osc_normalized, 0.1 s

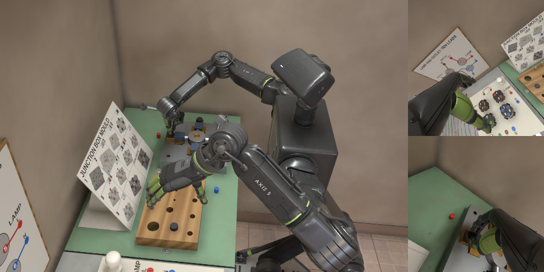R 493 -319 98, 1 0 -100, -9 -100 0, 10, tips 14 35 123, 24 59 124, 6 62 124, -9 41 58, -21 40 53. L 353 391 470, 0 0 -100, -100 0 0, 96, tips 15 12 123, 21 -106 124, 4 -106 125, -13 -107 122, -28 -104 102. Base. Camera 255 1014 1173, 5 -77 -63, -100 -9 3

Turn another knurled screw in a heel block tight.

[0.001, -0.001, 0.003, -0.003, 0.004, -0.324, 0.80, -0.003, -0.013, 0.003, 0.003, 0.007, 0.000, 0.000, 0.009, 0.000, 0.000, 0.000, 0.000, 0.000, 0.000, 0.000, 0.002, 0.000, -0.001, 0.000, 0.000, 0.000, -1.00, 0.000, 0.000, 0.000, 0.000, 0.000, 0.000, 0.000, 0.000, 0.000, 0.000, 0.000, 0.000, 0.000, 0.000, 0.000, 0.000, 0.000, 0.000]
